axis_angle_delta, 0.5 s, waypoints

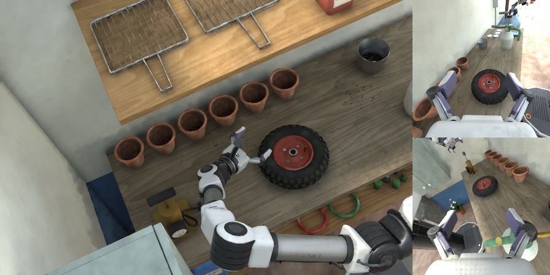R 508 -301 366, 16 90 -40, 90 -30 -31, 96. L 539 353 372, 41 -86 -30, -91 -36 -18, 96. Camera -211 632 1750, 52 -9 -85, -40 -91 -15

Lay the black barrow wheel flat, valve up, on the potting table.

right position: -0.5 12.4 -2.8; rotation: -0.37 0.24 0.90 17.6
left position: 3.4 -0.9 -4.5; rotation: 0.56 -0.83 -0.08 34.8
